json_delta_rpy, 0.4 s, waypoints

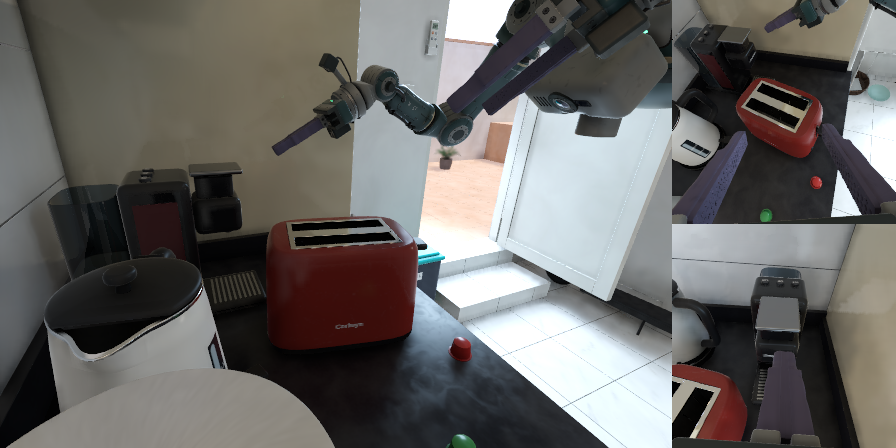R 486 -302 285, 86 -2 -51, -4 -100 -2, 0. L 340 7 378, 29 -66 -69, -93 -36 -5, 80. Camera 643 300 383, -38 -85 -37, -91 40 3

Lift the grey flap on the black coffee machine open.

{"right": {"position": {"x": 14.2, "y": 5.0, "z": -1.8}, "rotation": {"roll": -0.2, "pitch": -0.5, "yaw": 0.3}}, "left": {"position": {"x": -0.1, "y": -0.1, "z": -0.2}, "rotation": {"roll": 0.0, "pitch": 0.1, "yaw": 0.0}}}
